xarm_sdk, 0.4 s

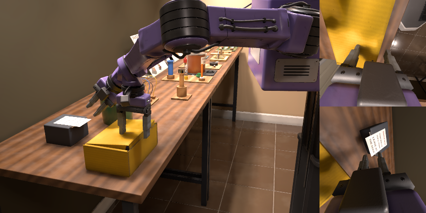R 674 0 132, 68 -15 -71, 68 -23 70, 29. L 498 131 106, 3 -1 -100, -97 22 -3, 72. Base. Camera 278 1029 508, 14 -93 -33, -99 -14 -3
right.set_servo_cartesian([673.5, -0.1, 131.6, 135.7, -3.0, 74.2])
right.set_gripper_position(267)
left.set_servo_cartesian([498.0, 130.7, 106.3, -178.4, 0.0, -102.8])
left.set_gripper_position(654)
base.move(0.0, 0.0, 0.0)

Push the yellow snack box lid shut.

right.set_servo_cartesian([679.8, 7.4, 131.2, 134.8, -0.1, 77.5])
left.set_servo_cartesian([496.7, 131.2, 95.3, -179.7, 0.0, -102.8])
left.set_gripper_position(652)
base.move(-0.1, 0.0, 0.0)
